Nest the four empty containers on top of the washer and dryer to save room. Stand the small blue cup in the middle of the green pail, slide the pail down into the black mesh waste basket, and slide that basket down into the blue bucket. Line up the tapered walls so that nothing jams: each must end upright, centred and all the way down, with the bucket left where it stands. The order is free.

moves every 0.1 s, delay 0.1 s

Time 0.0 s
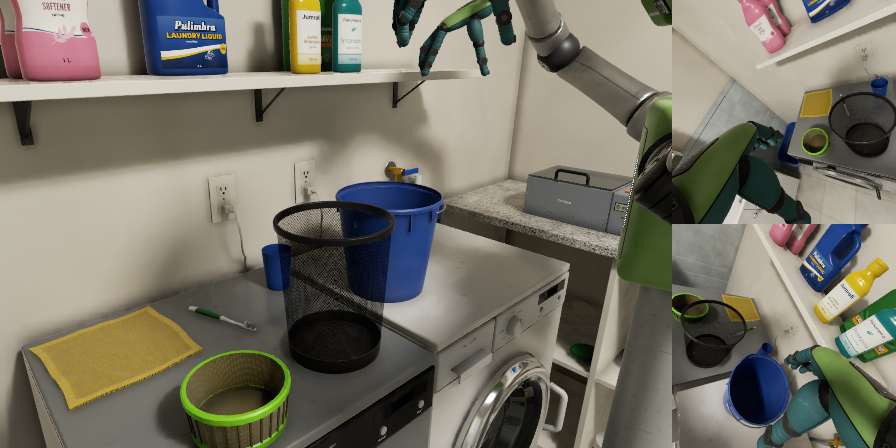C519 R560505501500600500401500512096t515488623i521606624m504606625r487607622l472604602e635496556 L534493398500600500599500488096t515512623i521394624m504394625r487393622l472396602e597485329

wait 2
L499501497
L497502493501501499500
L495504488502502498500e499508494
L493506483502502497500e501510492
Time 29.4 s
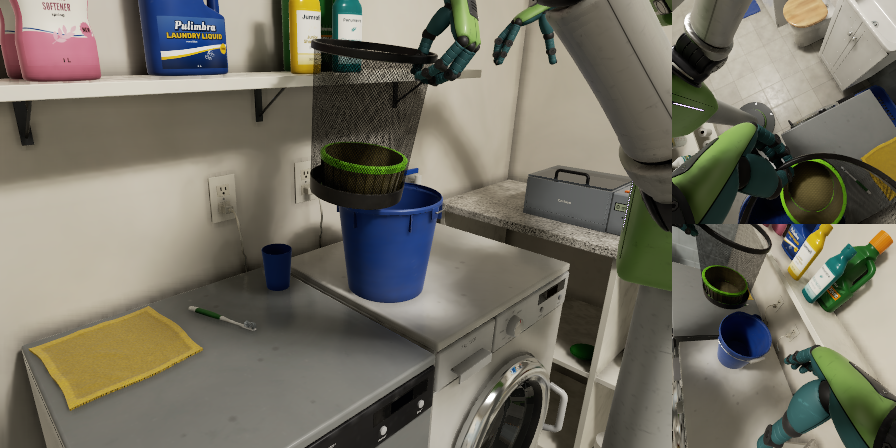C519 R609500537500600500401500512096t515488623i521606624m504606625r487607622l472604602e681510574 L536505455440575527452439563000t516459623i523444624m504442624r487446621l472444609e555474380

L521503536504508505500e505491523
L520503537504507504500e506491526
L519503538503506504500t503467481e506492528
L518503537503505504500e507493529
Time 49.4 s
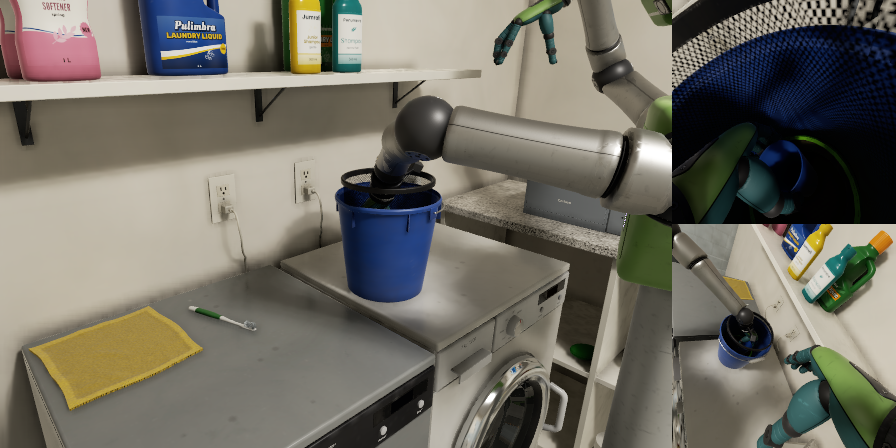C519 R609500537500600500401500512096t515488623i521606624m504606625r487607622l472604602e681510574 L530608525524597492561479424064t515491624i521412625m504411625r488416622l472415609e534524431

Lt500489500m500507500
L501500500499500500500
L502500499498500499500
L502500498498500498500
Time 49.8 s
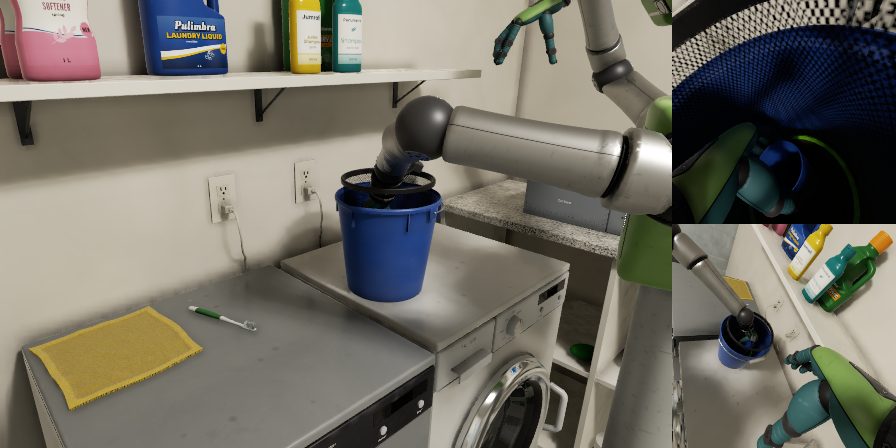C519 R609500537500600500401500512096t515488623i521606624m504606625r487607622l472604602e681510574 L530608525525596491561477424064t515491625i521412625m504411626r488416622l472415609e534524431

L502501498498500498500
L501501498
L501500499499500499500
hold
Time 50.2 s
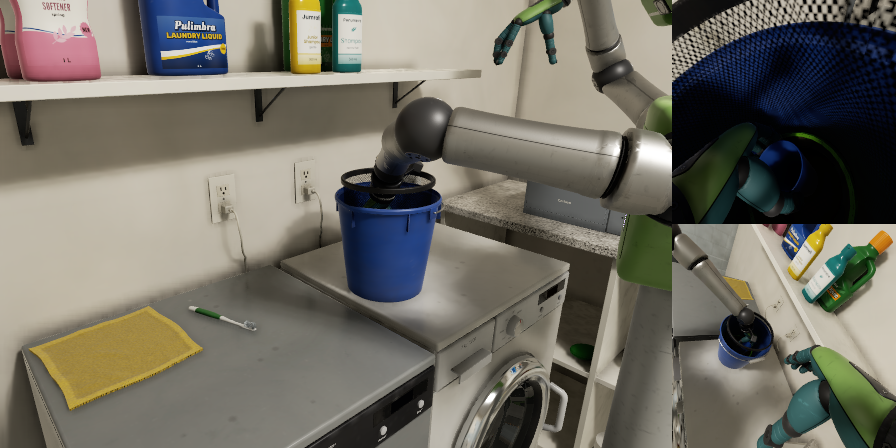C519 R609500537500600500401500512096t515488623i521606624m504606625r487607622l472604602e681510574 L531608524527596489561475425064t515491625i521412625m504411626r488416622l472415609e534524431

hold
hold
L501500499t500494500i500502500m500503500
L502500498499500500500t499500500i500501500m500501500
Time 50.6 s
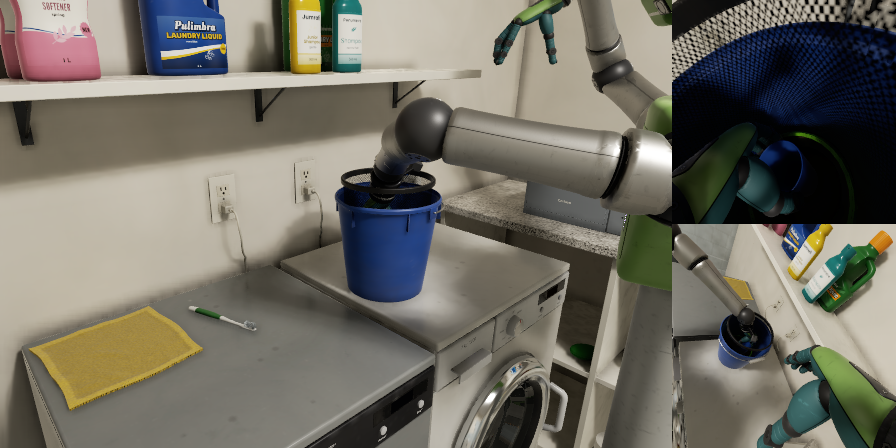C519 R609500537500600500401500512096t515488623i521606624m504606625r487607622l472604602e681510574 L531608524527596489560474425065t515491625i521412625m504411626r488416622l472415609e534524431

L503500497499501499500t500501500i500499500m500499500r500499500l500499500
L503500497499501499500t500501500i500498500m500498500r500498500l500498500
L502500497499501499500t500502500i500497500m500497500r500497500l500497500
L503500497499501499500t500503500i500497500m500497500r500496500e501496500
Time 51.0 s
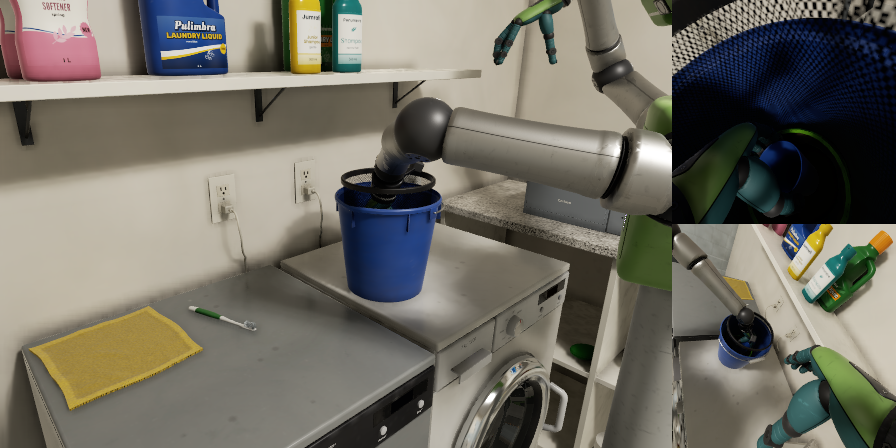C519 R609500537500600500401500512096t515488623i521606624m504606625r487607622l472604602e681510574 L532608523528595487559472424069t515493625i521410625m504409626r488415622l472413609e534524430

L503500497499501499500t500510500i500492500m500492500r500488500l500490497
L503500497499501499500t500514500i500489500m500488500r500487500l500486495
L503500497499501499500t500515499i500490500m500488500r500486500l500486494
L503500497498501499500i500493499r500491500
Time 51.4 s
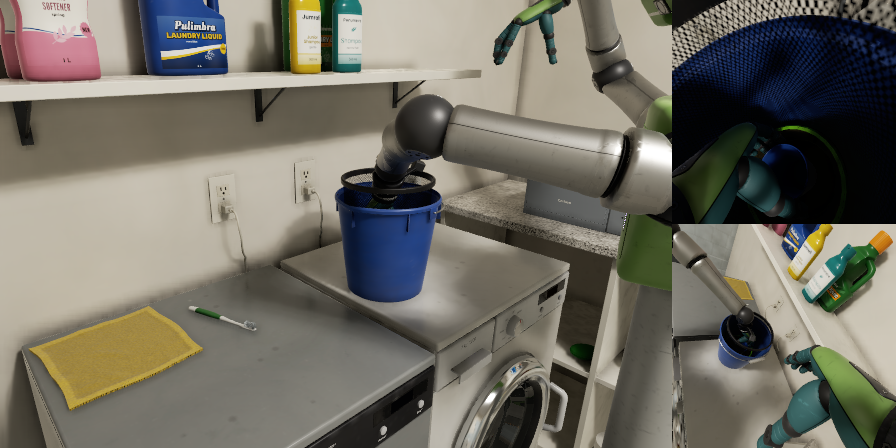C519 R609500537500600500401500512096t515488623i521606624m504606625r487607622l472604602e681510574 L534608521529594485558470424095t515508624i521398625m504397626r488400622l472399604e534523430

L503500497i500496499r500493499
L503500497499501499500
L503500496499501499500
L503500497499501499500r500499500
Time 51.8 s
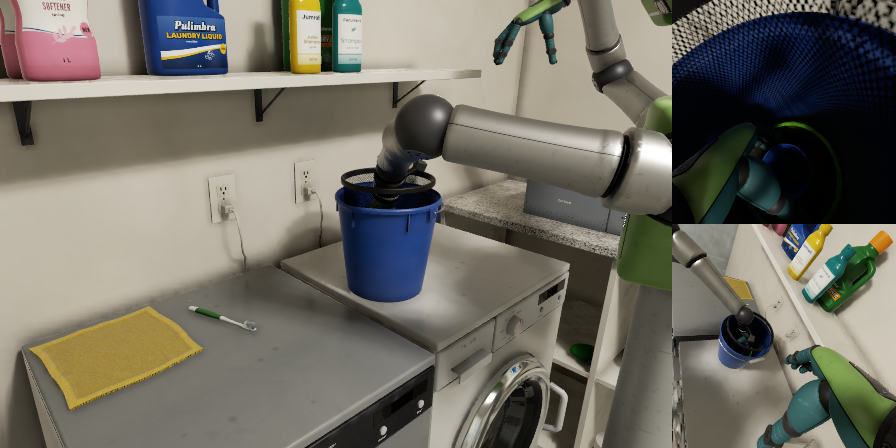C519 R609500537500600500401500512096t515488623i521606624m504606625r487607622l472604602e681510574 L535608520530594483556468424096t515512623i521395624m504394626r488394621l472396602e534523430

L502500498499502499500
L502501499499503499500
L501501499499505500500
L501501500499508500500
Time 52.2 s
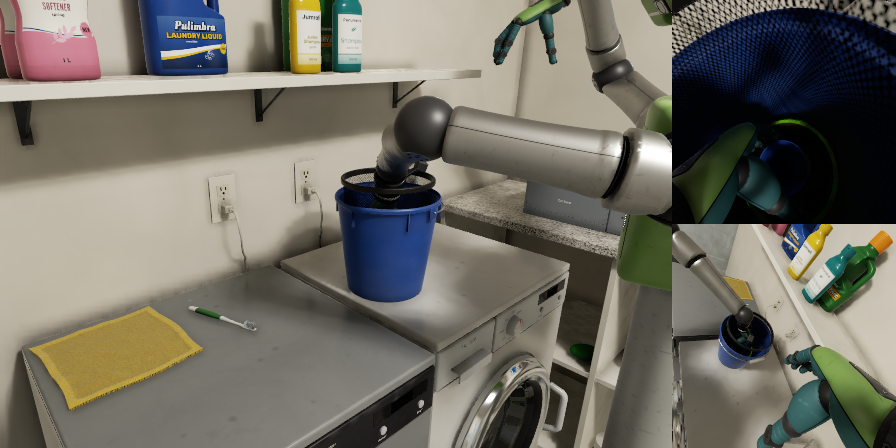C519 R609500537500600500401500512096t515488623i521606624m504606625r487607622l472604602e681510574 L536608519531593481553466422096t515512623i521395624m504394626r487393621l472396602e533523429

L502502500499510500500
L502503500499511499500
L502504500499509499500
L500505501500506500500
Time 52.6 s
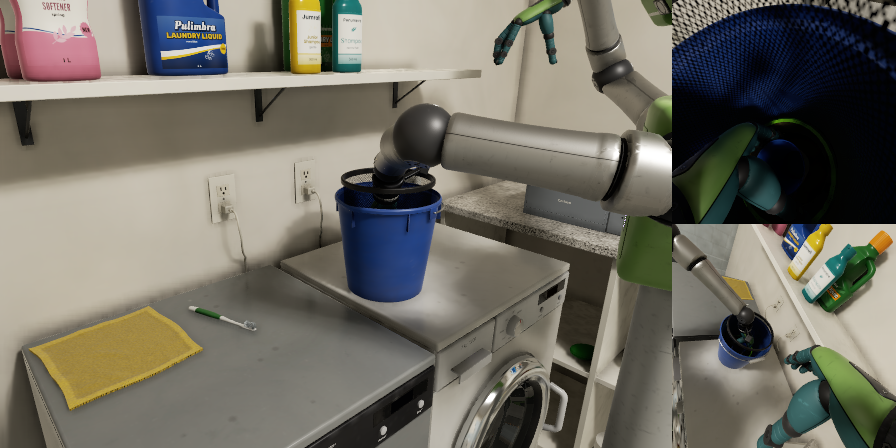C519 R609500537500600500401500512096t515488623i521606624m504606625r487607622l472604602e681510574 L537609519528593475541465416096t515512623i521395624m504394626r487393621l472396602e533526430

L498504502
L497503504501501501500
L496502505502500501500
L496501504503500501500
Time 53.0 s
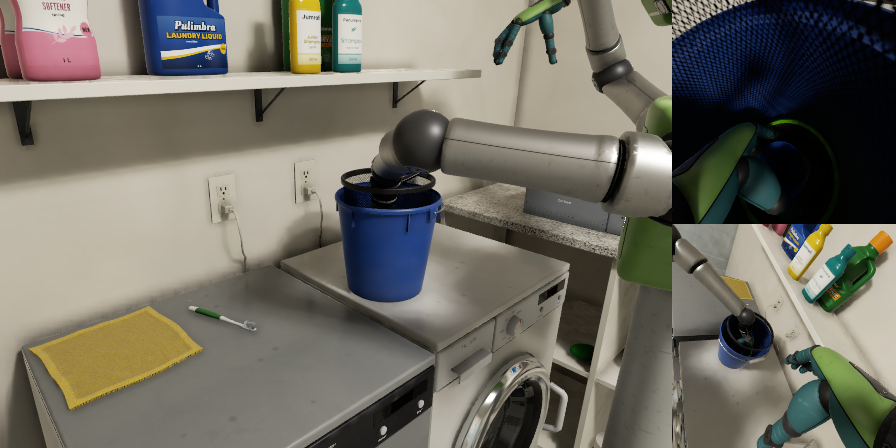C519 R609500537500600500401500512096t515488623i521606624m504606625r487607622l472604602e681510574 L536611520526593475538466414096t515512623i521395624m504394626r487393621l472396602e533528430

L497500503
L499500501
hold
hold
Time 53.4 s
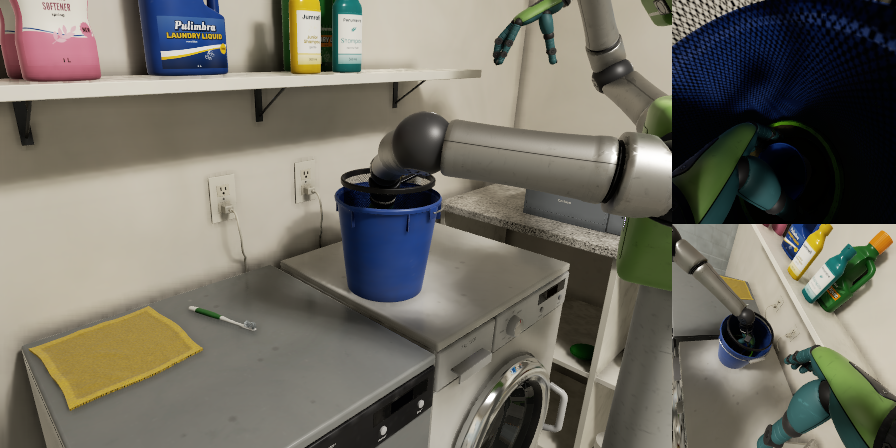C519 R609500537500600500401500512096t515488623i521606624m504606625r487607622l472604602e681510574 L535611521525594477538468413096t515512623i521395624m504394626r487393621l472396602e533529430

L499500501
L498500502501500500500
L498500503
L498500502
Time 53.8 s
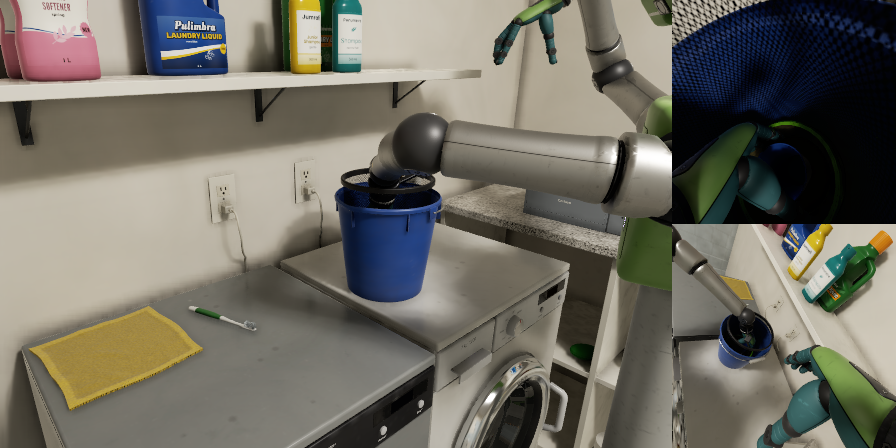C519 R609500537500600500401500512096t515488623i521606624m504606625r487607622l472604602e681510574 L534611522525594478538469413096t515512623i521395624m504394626r487393621l472396602e533530430

hold
Ll499499500
hold
hold
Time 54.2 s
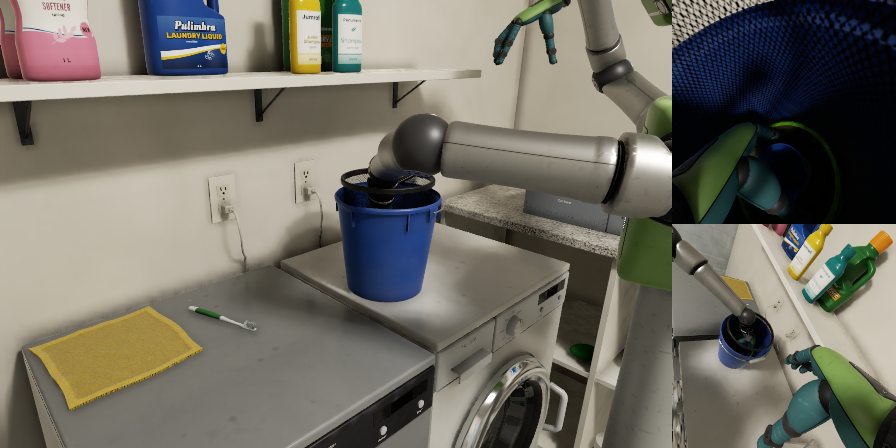C519 R609500537500600500401500512096t515488623i521606624m504606625r487607622l472604602e681510574 L534611522525594478538469413096t515512623i521395624m504394626r487393621l472396603e533530431

L501492500e501491500
L502482499l500499499
L502472498
L502466497499500500500
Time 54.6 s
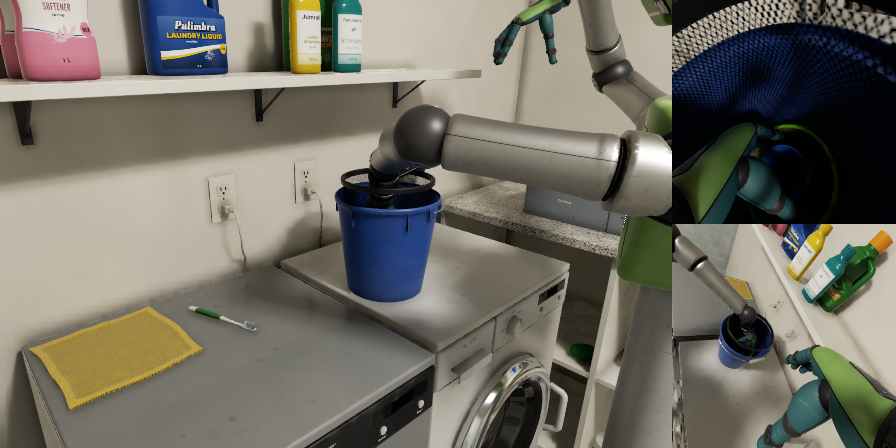C519 R609500537500600500401500512096t515488623i521606624m504606625r487607622l472604602e681510574 L534606522525594478538469413096t515512623i521395624m504394626r487393621l472398603e533527430

L502457498
L502451498500500500500e503474492
L502447498501500500500e504472491
L502447498e505474492
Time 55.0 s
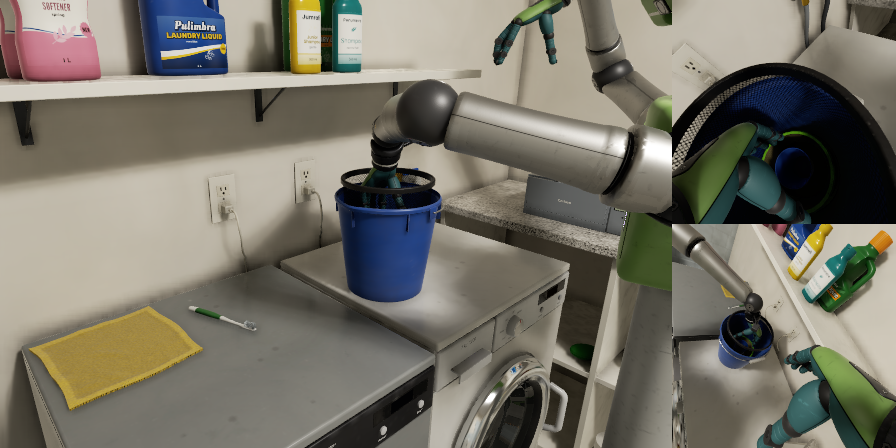C519 R609500537500600500401500512096t515488623i521606624m504606625r487607622l472604602e681510574 L535587521525594478539469413096t515512623i521395624m504394626r487393621l472399604e534518427

L502447498e505476493
L501448498500500500500e506478495
L501448498501500500500e507479496
L503449497e507479495
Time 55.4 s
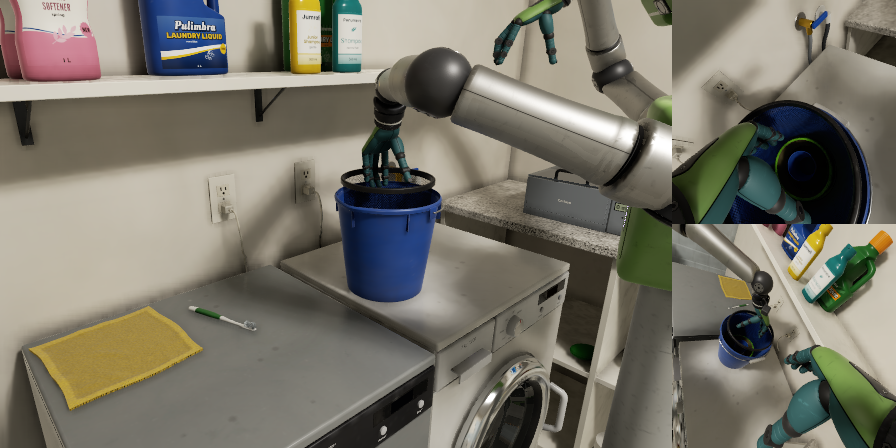C519 R609500537500600500401500512096t515488623i521606624m504606625r487607622l472604602e681510574 L536564520525594478539470413096t515512623i521395624m504394626r487393621l472399604e536507424

L510454490501500500500e506478488
L517462481501500501500
L524474473502500501500
L526485470502500501500
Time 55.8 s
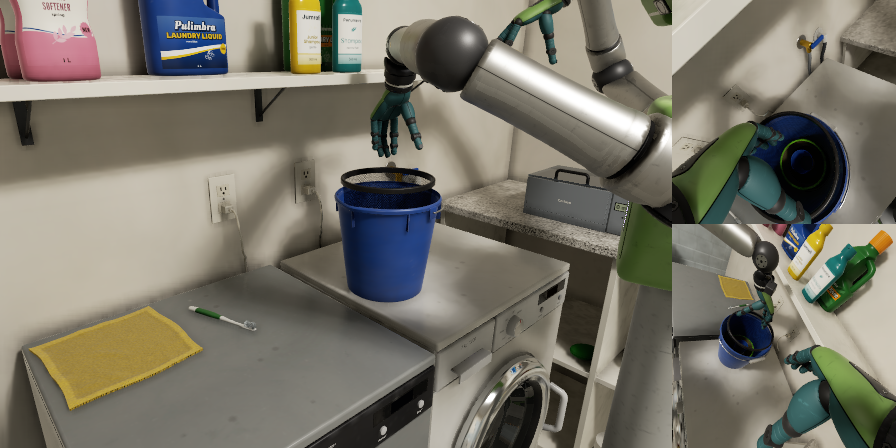C519 R609500537500600500401500512096t515488623i521606624m504606625r487607622l472604602e681510574 L542545512523595481539473412096t515512623i521395624m504394626r487393621l472399604e538496414

L521492476
L514495484e502493484
L506498493
hold
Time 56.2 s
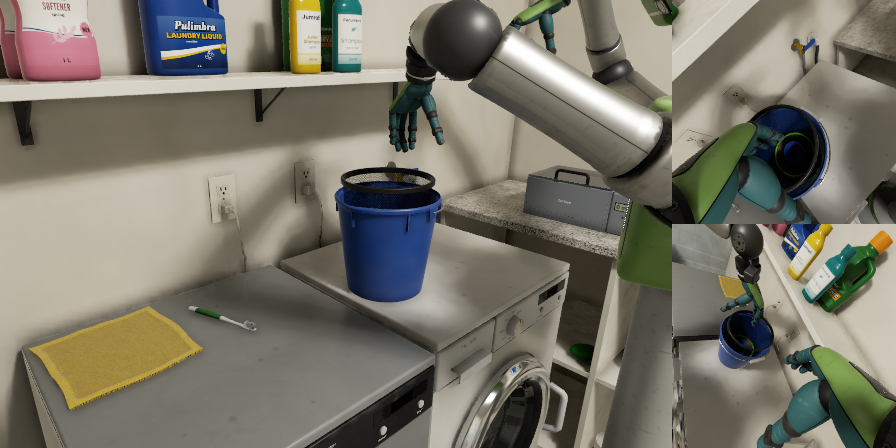C519 R609500537500600500401500512096t515488623i521606624m504606625r487607622l472604602e681510574 L549542505523596482540474412096t515512623i521395624m504394626r487393621l472399604e539493406

hold
hold
hold
hold
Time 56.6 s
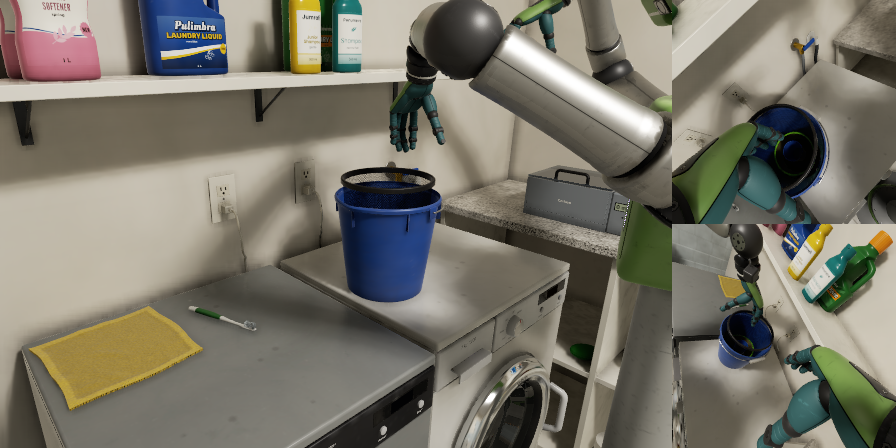C519 R609500537500600500401500512096t515488623i521606624m504606625r487607622l472604602e681510574 L549542505523596482539474412096t515512623i521395624m504394626r487393621l472399604e539493407

hold
hold
L500500500501500500500
hold
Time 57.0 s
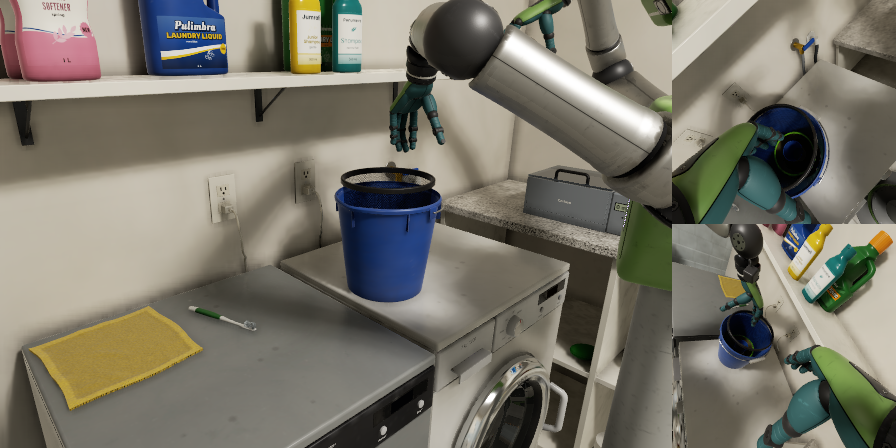C519 R609500537500600500401500512096t515488623i521606624m504606625r487607622l472604602e681510574 L549542505523596482539474412096t515512623i521395624m504394626r487393621l472399604e539493406

hold
hold
hold
hold
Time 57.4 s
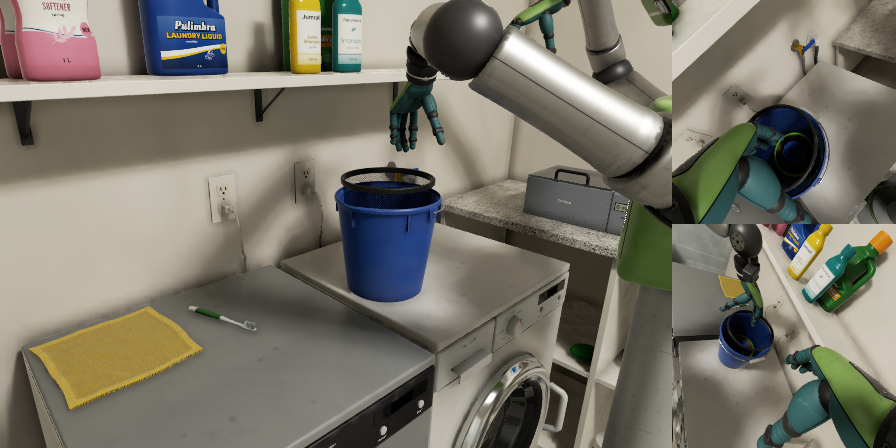C519 R609500537500600500401500512096t515488623i521606624m504606625r487607622l472604602e681510574 L549542505523596483539474412096t515512623i521395624m504394626r487393621l472399604e539493406

hold
hold
hold
hold
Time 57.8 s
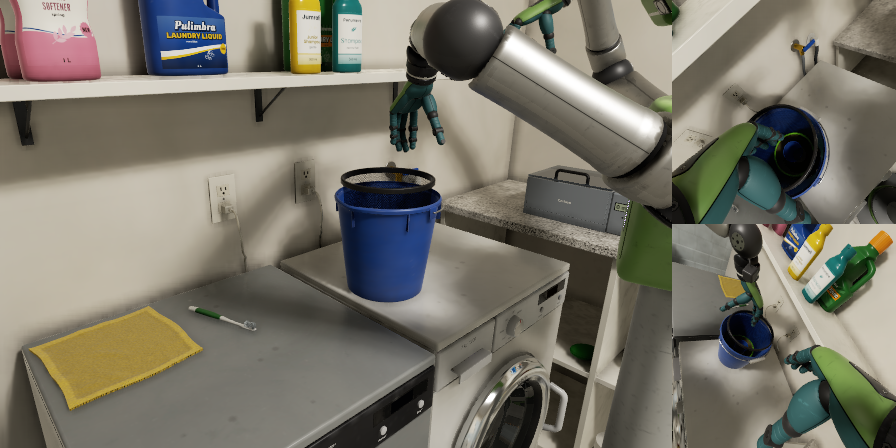C519 R609500537500600500401500512096t515488623i521606624m504606625r487607622l472604602e681510574 L549542505523596483539474412096t515512623i521395624m504394626r487393621l472399604e539493406

done
